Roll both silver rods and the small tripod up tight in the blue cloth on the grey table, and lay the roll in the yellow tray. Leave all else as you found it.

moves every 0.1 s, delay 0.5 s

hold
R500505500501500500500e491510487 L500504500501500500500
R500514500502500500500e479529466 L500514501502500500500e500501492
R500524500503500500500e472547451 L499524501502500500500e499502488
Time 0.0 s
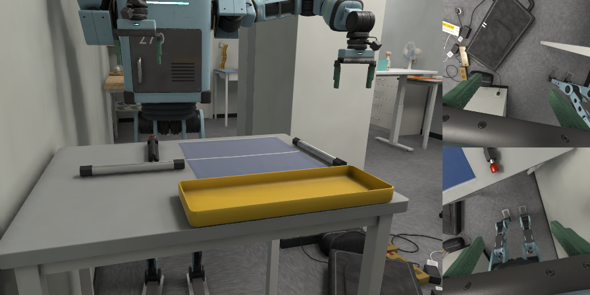C516 R437509528500600501401500486110e386398542 L617529555500600501401500487110e590450623

R497500496499500500500 L498497497500500500500e500500501
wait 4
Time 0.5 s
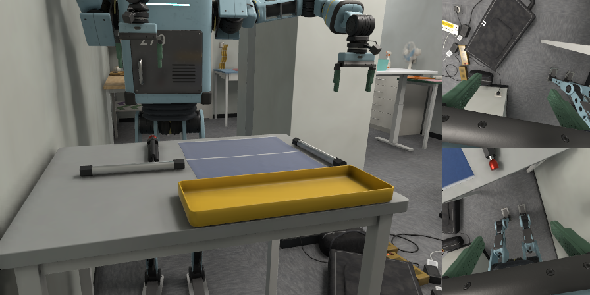C516 R437511529499600502401500486110e383402537 L617531555500600499401500487110e590448623

hold
B500502500
B501505502
B503509504
B504513505
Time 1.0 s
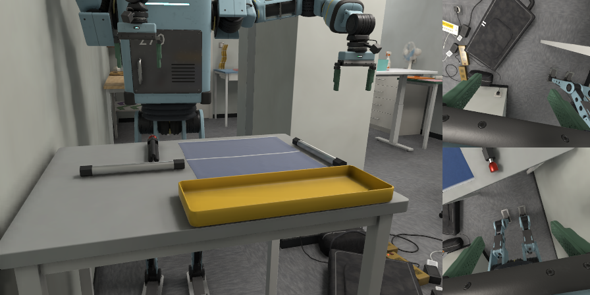C516 R436511528499600501401500486110e383402538 L617531555499600502401499487110e590450622

B505518506
B506522508
B506525510
B507527510
B508530511
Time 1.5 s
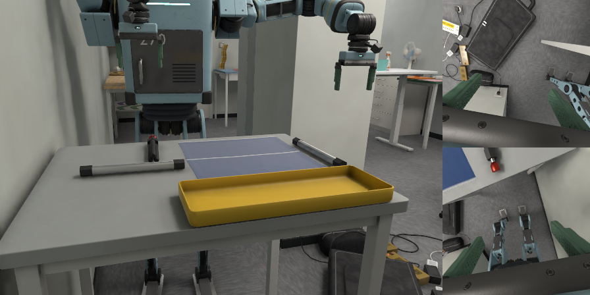C516 R439511528500600501401500485110e387402537 L619531556499600502401500486110e594450622

B509533512
B509536514
B509537514
B510538514
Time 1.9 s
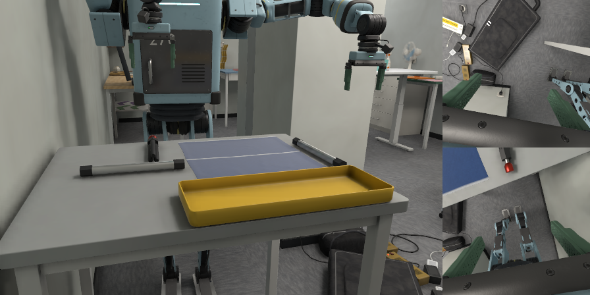C516 R451511526499600501401500483110e400402534 L630531559499600502401500484110e604450625

B510538514
B510539515
B510539515
B510538514
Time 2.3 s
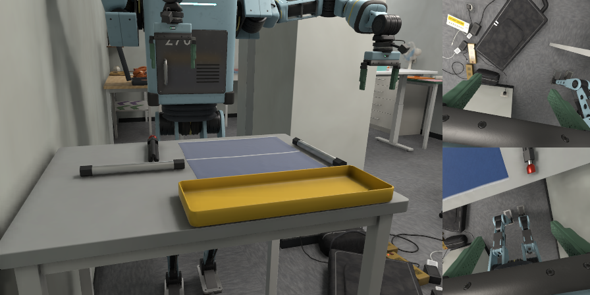C516 R469511525499600501402500479110e418402530 L647531564499600502402500480110e618450630

B510536513
B509535513
B509533513
B508530512
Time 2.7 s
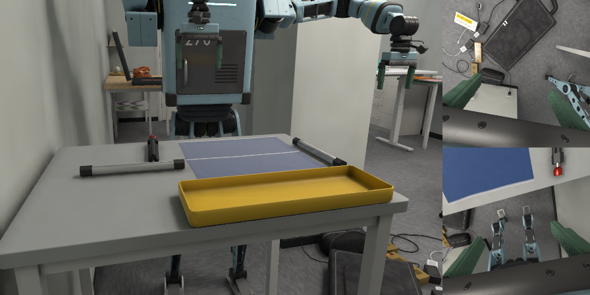C516 R489511524499600501403500475110e438402527 L665531571499600502403500476110e634450635

B507528510
B506525509
B506521508
B505517507
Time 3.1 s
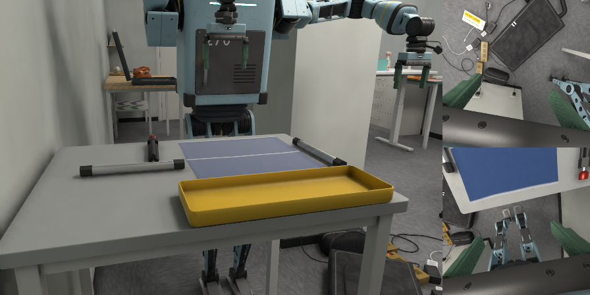C516 R508511524499600501404500471110e457402525 L682531578499600502404500472110e648450641

B504514505
B502510503
B501505502
hold
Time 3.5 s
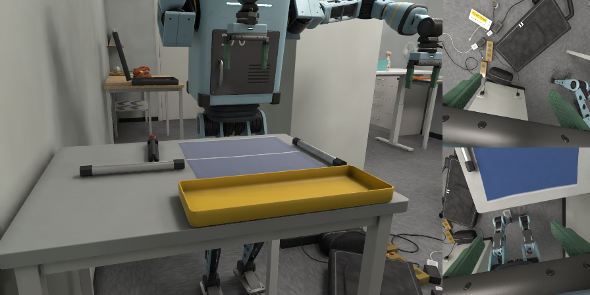C516 R521511524499600501405499468110e467402524 L694531583499600501405499470110e656450644

hold
hold
hold
hold
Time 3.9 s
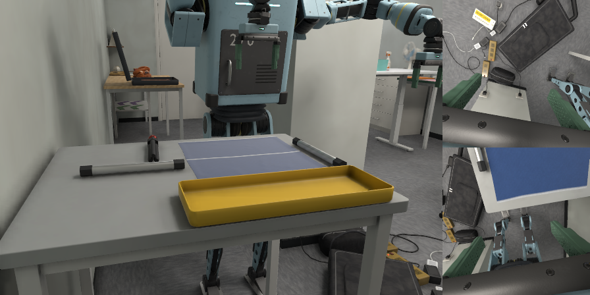C516 R529511525499600501406499467110e475402524 L701532587499600501405499468110e662450647

hold
hold
hold
R500499500 L500499500
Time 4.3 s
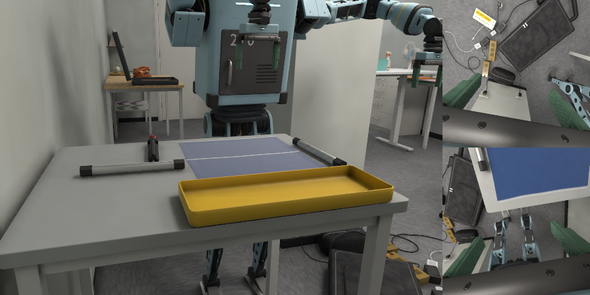C516 R529511525499600501406500467110e475402524 L700531587499600502405500468110e662450647

R500498500e498500500 Le499497499
Re496502498 L500498500e498494498
Re493506495 Le496493496
R501498500e490508496 Le495493495
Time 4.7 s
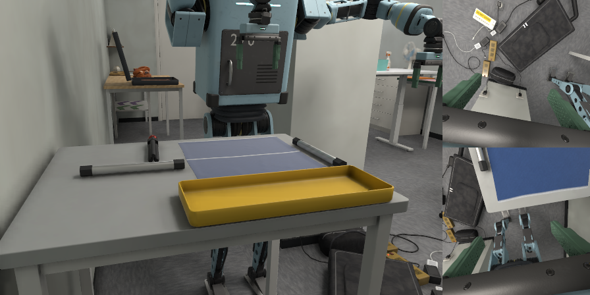C516 R529511525499600501406500467110e475402524 L700531587499600501405500468110e662450647

Re488512495 Le494496495
Re486513497 Le492497496
R500499500e486516496 L500499500e492500496
R500500500e485520492 L500500500e493502496
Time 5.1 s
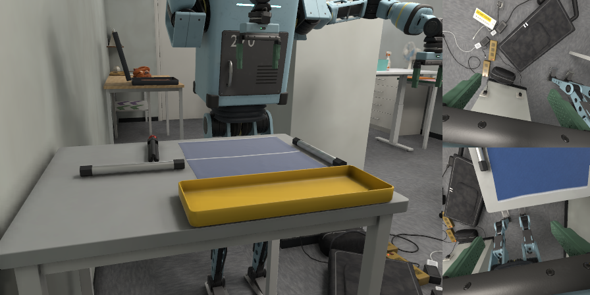C516 R529511525499600502406500467110e475402523 L700531587499600502405500468110e662449646

R500500500e484524486 Le493503497
R500501500e487523484 L500500500e495504498
Re491518487 Le497504498
L500501500
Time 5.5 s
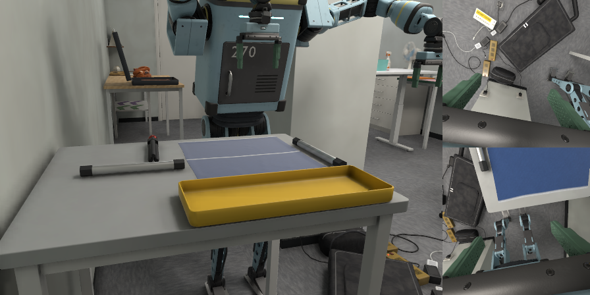C516 R529511525499600501406500467110e469409521 L700531587499600502405500468110e658448644

hold
hold
hold
hold
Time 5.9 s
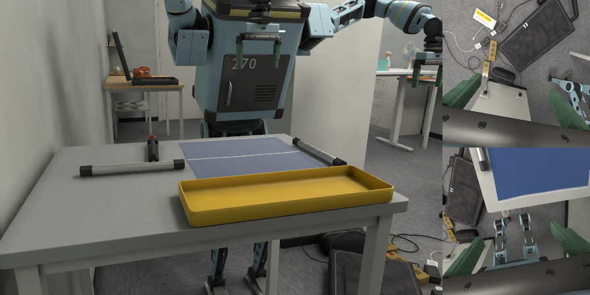C516 R529511525499600501406500466110e463418515 L700531587499600501405500468110e656449643

hold
R504506493500501500460e502510489
R510513485500501500460e507520478
R516521474500500500460e512531467
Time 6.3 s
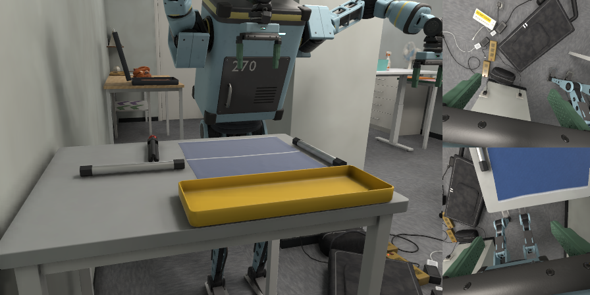C516 R529511525499600501406499466110e463418515 L700531587499600501405499468110e656449643

R522525467500501500466e514540461
R523529464e515546461
R523530463e517539471
R524530463499501499500e521528482
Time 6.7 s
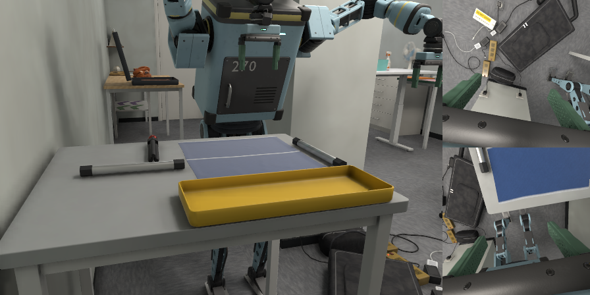C516 R531513522499600501405499467086e465423510 L700531587499600501405499468110e656450642

R523530464
R523529463
R523529462499501500500
R524529463
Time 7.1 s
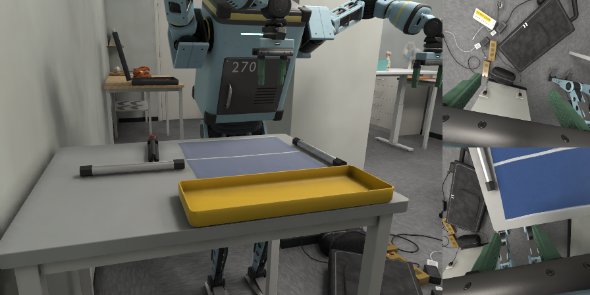C516 R541525507499600502405500468052e471440495 L700531587499600501405500468110e656449643

R524529464499501499500e526525494
R524528463
R523527464
R518521471498501500500
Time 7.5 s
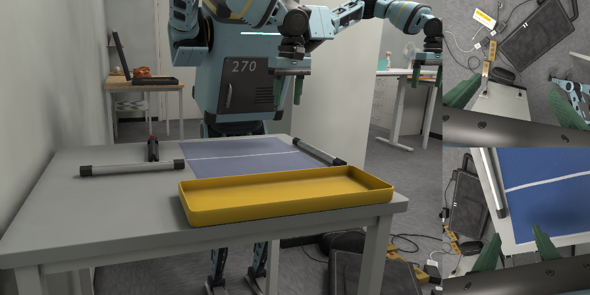C516 R551537492499600502405500470052e481451490 L700531587499600501405500468110e656449643

R512515481
R507507490499500499500
hold
hold
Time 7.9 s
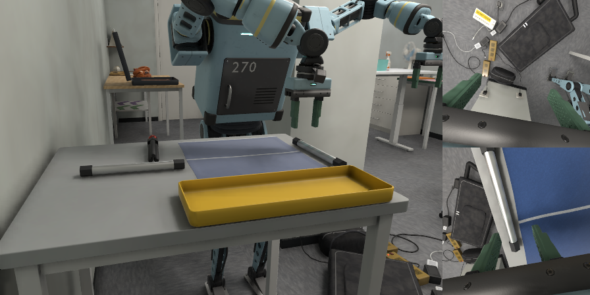C516 R561549476500600502404500471052e492464488 L700531587499600501405500468110e656449642

hold
R501505500500500500484
R501511500
R501517500
